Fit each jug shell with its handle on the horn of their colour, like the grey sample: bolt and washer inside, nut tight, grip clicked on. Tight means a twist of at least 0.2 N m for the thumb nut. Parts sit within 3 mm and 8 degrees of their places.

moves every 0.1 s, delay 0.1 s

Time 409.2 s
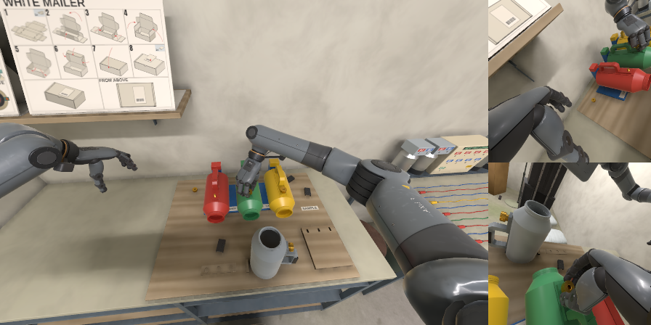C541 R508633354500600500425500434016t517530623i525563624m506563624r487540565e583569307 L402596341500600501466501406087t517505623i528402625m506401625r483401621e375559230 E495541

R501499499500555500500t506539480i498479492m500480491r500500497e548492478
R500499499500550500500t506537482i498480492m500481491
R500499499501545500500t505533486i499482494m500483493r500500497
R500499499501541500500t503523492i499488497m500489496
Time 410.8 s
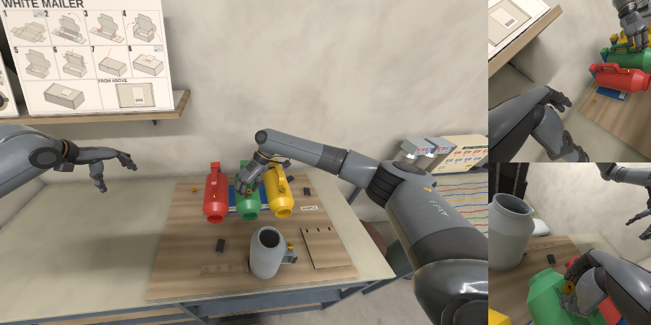C541 R507633354499600500430499429028t516525623i525569625m506569625r487540564e577568309 L402596341500600501466501406087t517505623i528402625m506401625r483401621e375559230 E495541

R500500500500480499500m500495500
R501500500500504499500t500504499i500499500m500498499
R502501500500525499500t502518495i499493498m500493497r500500498
R502501499500542499500t504531488i499487495m500487494r500500497e543497487
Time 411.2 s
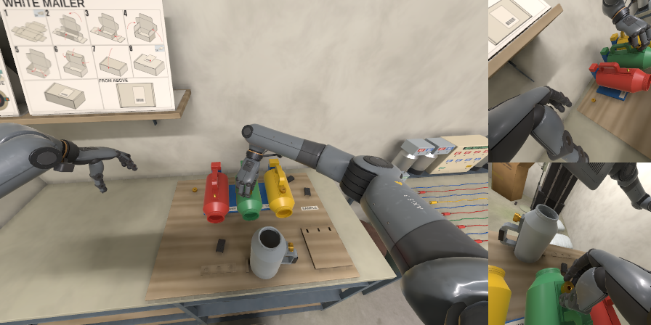C541 R507633354500600499441499419021t516527624i525565625m506565624r487540566e576569309 L402596341500600501466501406087t517505623i528402625m506401625r483401621e376559230 E495541

R501500499500551499500t505536483i499482493m500484492
R501500499500555500500t505533484r500500497
R500500499501553500500t506534485i498481493m500482492r500500497
R500500499501547500500t506532485
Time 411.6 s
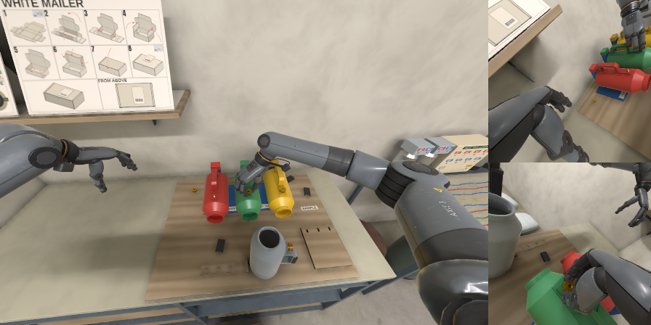C541 R508633354501600499402501480016t515532622i525564624m506564624r487540563e595565302 L402596341500600501466501406087t517505623i528402625m506401625r483401621e375559230 E495541

R500500499500542501500t506528489i499484495m500485494r500500498
R500500499500536501500t502514496i499493498m500493498r500500499
R500499499500530501500t500501500i500501500m500501500r500500501e511496492
R500499499501512501500t500499500i500501500m500501500
